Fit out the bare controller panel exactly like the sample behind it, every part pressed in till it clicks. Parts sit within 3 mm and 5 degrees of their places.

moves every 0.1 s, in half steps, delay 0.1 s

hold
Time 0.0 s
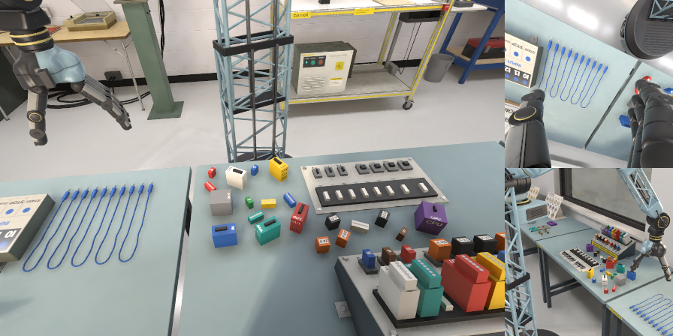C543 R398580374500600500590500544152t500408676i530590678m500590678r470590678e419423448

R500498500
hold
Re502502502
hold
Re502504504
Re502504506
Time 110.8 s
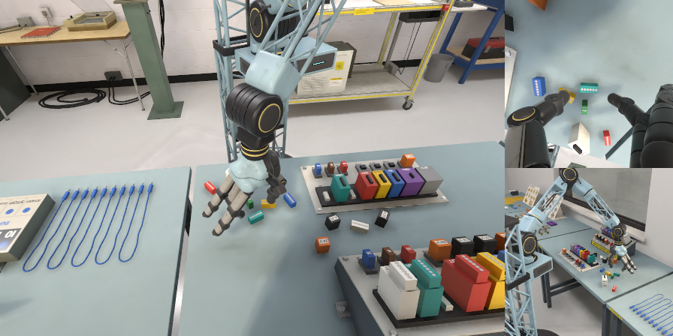C543 R498630354499600500413499451069t500453676i530622659m500545678r470623659e557482417

R498514500
R500506500
R502504500e506506500
Re506504500
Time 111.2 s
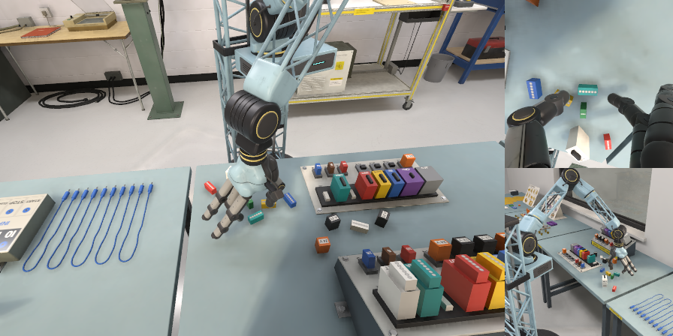C543 R498633354499600500413499451069t500453676i530622659m500545678r470623659e556484415

hold
hold
hold
hold
R500504502t500502500i500503497m500498500r500502498
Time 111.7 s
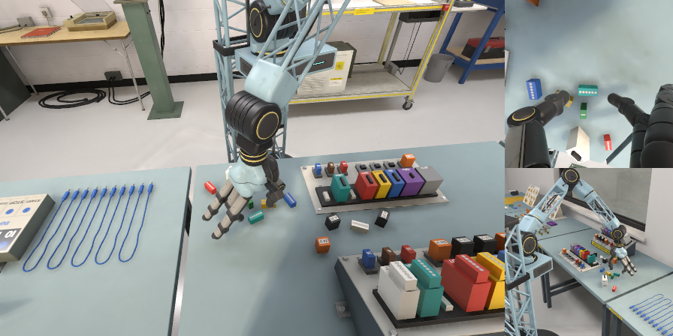C543 R498633354499600500413499451069t500453676i530622659m500545678r470623659e557485415

R498510502500502500500t500505500m500495500
R498518502t500505500m500495500
R500520500t500505500m500495500
R502520500t500505500m500495500
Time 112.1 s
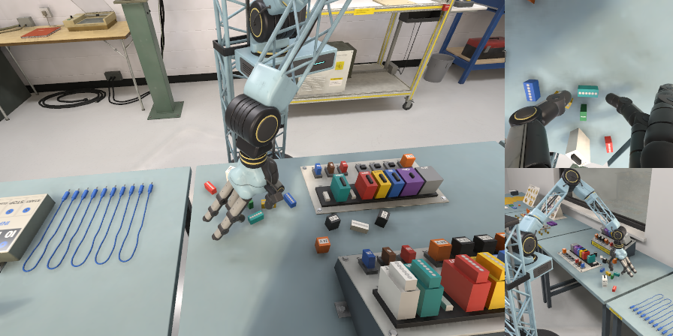C543 R498636354499600500412499452060t500457676i530621660m500541678r470622659e556486414

R502518500t500504499i500503497m500495499
R500514500t500514497i500501499m500479495r500499500
R498510500t500502500i500504496m500498500r500503497
Rm500504501r500505496
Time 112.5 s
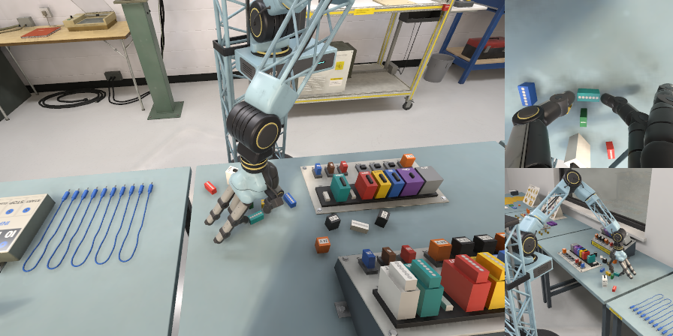C543 R498639354499600500413499452039t500465675i530620661m500528676r470619662e556488412

Ri500503497m500509502r500505496
Ri500503497m500504501r500504496
Ri500503497r500501499
Ri500503497r500502498
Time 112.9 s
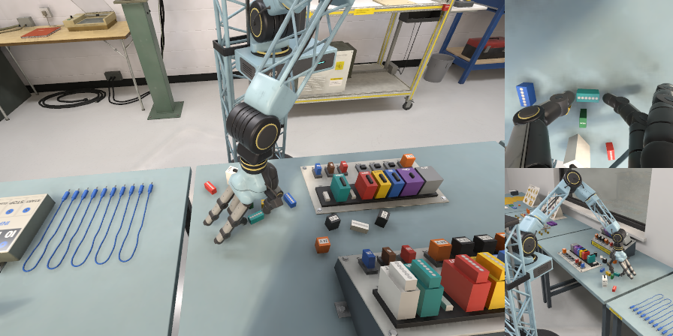C543 R498639354499600500413499452050t500463676i530619662m500536678r470623659e555488412

Rt500504500i500506494m500496500r500502498
Rt500505500m500494500
Rt500505500i500507494
Rt500505500m500494500
Rt500505500m500494500
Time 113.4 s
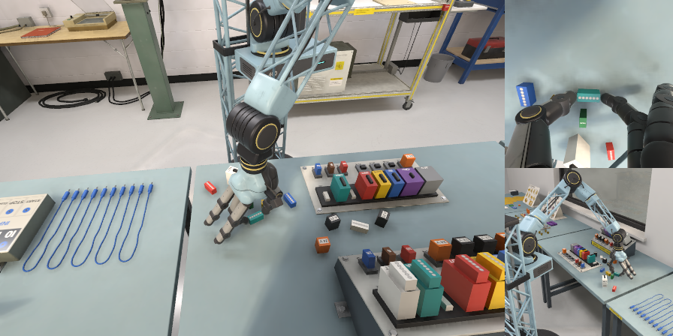C543 R498639354499600500413499452041t500466676i530620661m500531678r470621660e555488412

Rt500506498i500502498m500491497
Rt500518494i500498502m500473489r500499500
Rt500528489i500494505m500458480r500496503
R500490500t500529488i500491507m500457479r500493505
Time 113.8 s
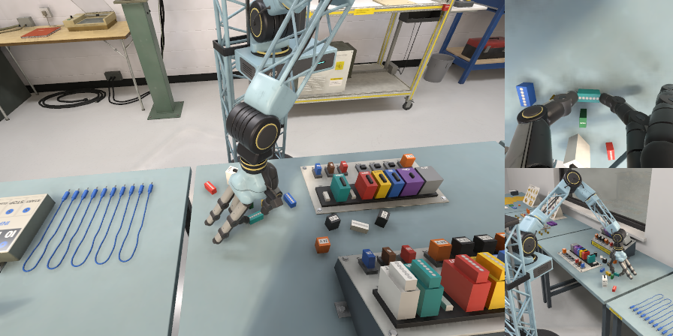C543 R498639354499600500413499452036t500469676i530622660m500528678r470618662e555488412

R502470502t500530488i500491507m500457479r500495504
R518452505500490500500i500492506r500497502
R551444514500472500500i500492505m500456479r500499501e526454549
R583448522500454500500e537448562
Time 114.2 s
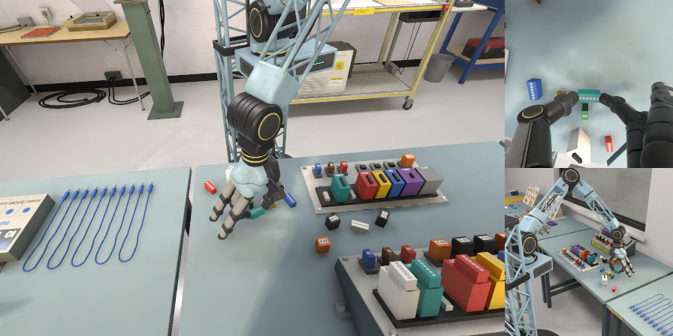C543 R499634354499600500413499450035t500470675i530612667m500528677r470610669e556485415

R603454527500444500500i500495503r500497502
R610460531502440500500i500494504r500498501
R614464533502438500500
R618466532502438500500i500497502r500499501e529456569
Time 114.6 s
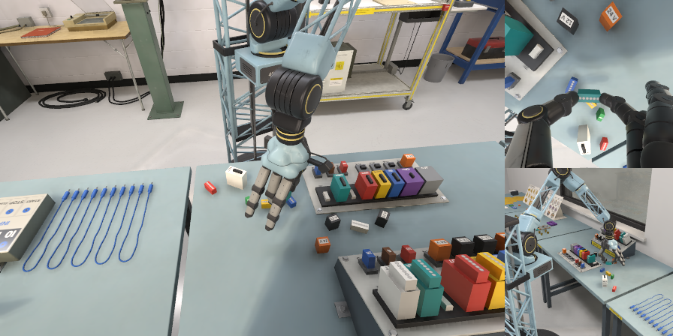C543 R520624360499600499441499419035t500470675i530603673m500528677r470607671e562474428

R618464532500438500500i500500499r500496502e527460567
R614468531502438500500i500501499r500497502e523464563
R608470529502440500500i500499500e517468555
R593478526502450500500i500496502r500498501e512478545
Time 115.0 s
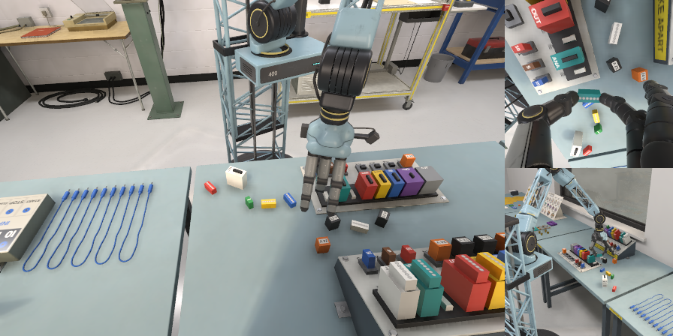C543 R544617367499600499481499402035t500470675i530602673m500528677r470604672e568465442

R575486520500462498500t500529489r500500499e508484534
R549494514500474498500
R530500509502482498500i500497501r500498501
R518504505502490500500r500494503
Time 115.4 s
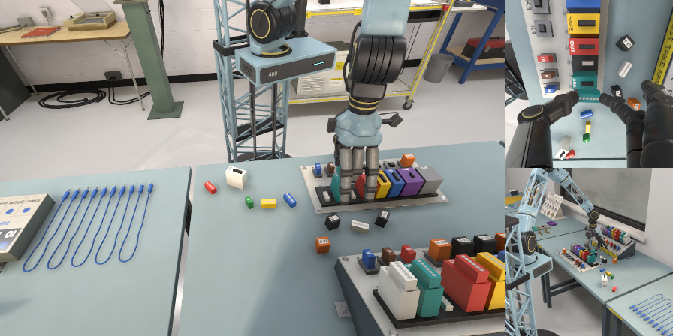C543 R557615371500600499506499400035t500470675i530598675m500528677r470604672e570461450

R510508504
R504508500i500498500
R500508500500500498500r500496501
R500508500
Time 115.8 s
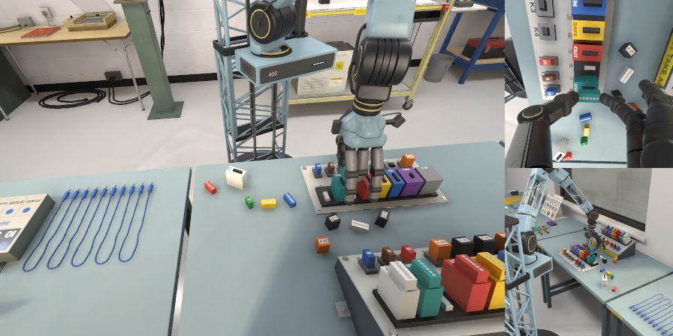C543 R559616371500600499509499400035t500470675i530594676m500528677r470598675e571462450

R500506500
R500504500
hold
R500502500
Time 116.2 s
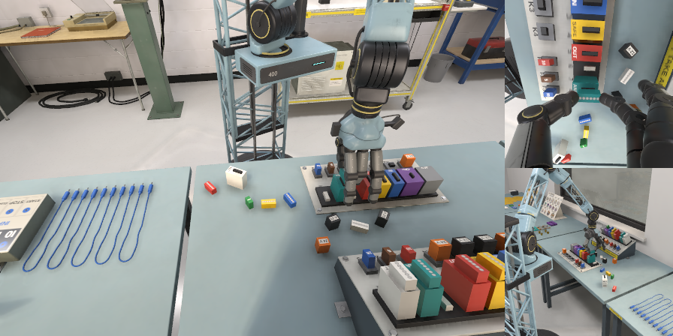C543 R559617371500600499510499400035t500470675i530594676m500528677r470594676e570462449

hold
hold
hold
R498502502498500502500
R498506504
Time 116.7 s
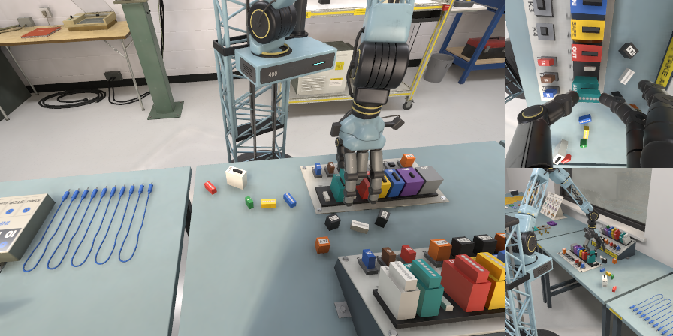C543 R560617371500600499509499400035t500470675i530594676m500528677r470594676e570463448

R500508504
R500508502
R500510500
R500514502
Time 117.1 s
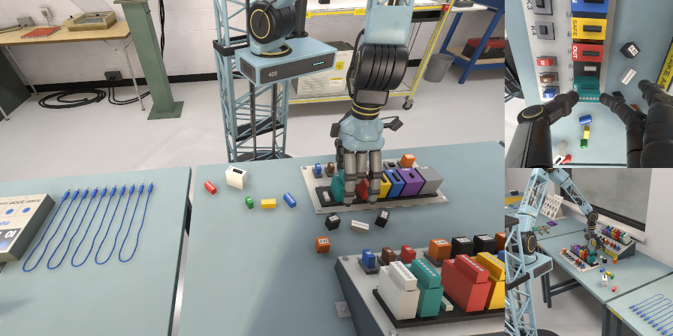C543 R559619372500600499509499400035t500470675i530594676m500528677r470594676e571463448

R500518500
R498518500
R500518500
R500518500
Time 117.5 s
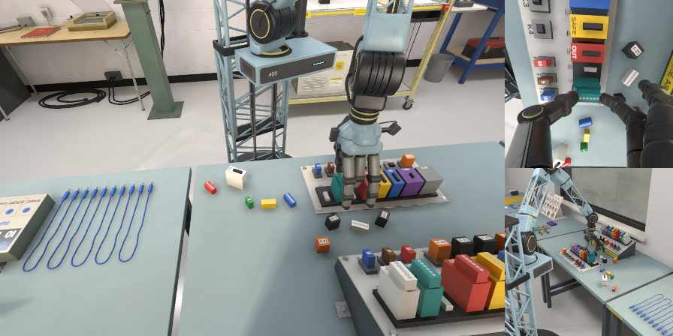C543 R559622372499600499509499400035t500470675i530594676m500528677r470594676e571464446

R500518500
hold
Rt500530488m500455478
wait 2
R500512500t500516495m500475492
R500508500t500499500m500499500
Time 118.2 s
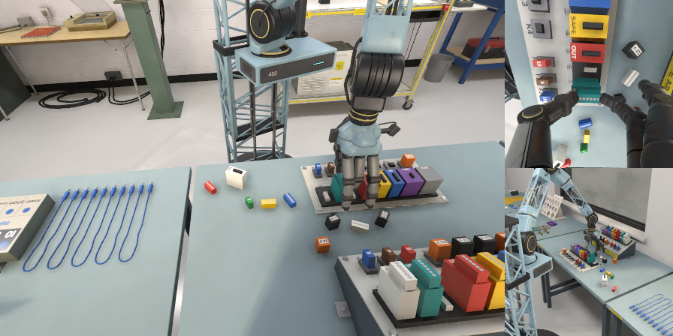C543 R559622372500600498509498400035t500470675i530594676m500528677r470594676e571465446

R500506500m500500501
R500504500m500499500
R500498500t500499500m500499500
R500490500i500502499m500500499r500502499
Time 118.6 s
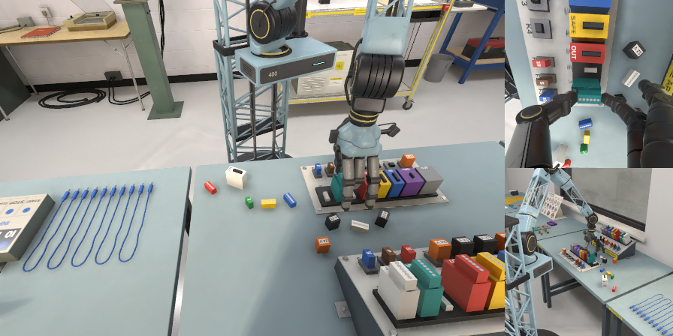C543 R559623372500600499509499400039t500468675i530594676m500531678r470594676e571465446

R500474500t500495500i500506498m500504499r500506498
R498458498500504500500t500493501i500517491m500506500r500515492
R493456486498522500500i500520489r500517490
R487466471498544500500t500497501i500519488r500516490e519504511
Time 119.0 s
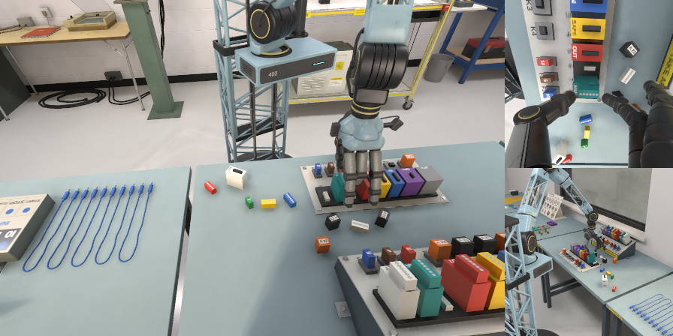C543 R559617371500600498507498400049t500463676i530606671m500535678r470605671e570462449

R484480459498560500500t500499500i500513490m500501500r500513491e532520496
R482488453498566500500i500508493r500510492e535528488
R480496453498568500500i500504496r500507494e537534482
R480500453496568502500i500503497
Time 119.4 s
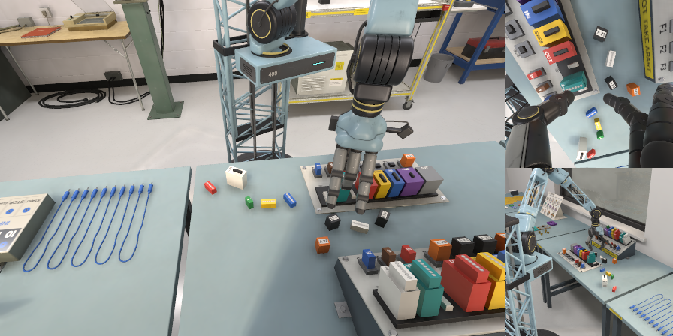C543 R556613363499600497466497406052t500461676i530619662m500537678r470621660e575465449

R480504453496568502500
R482508453496566502500r500501499
R480522455498564502500i500506494r500501499
R482536459498562502500i500507494
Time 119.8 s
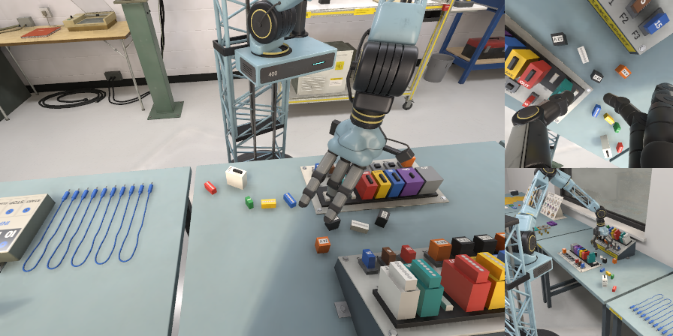C543 R552614354496600497427495432052t500461676i530618663m500537678r470624657e583474444

R487552471498556502500e538568464
R493560480498546502500i500505496
R498556490498528502500i500503497
R498542494
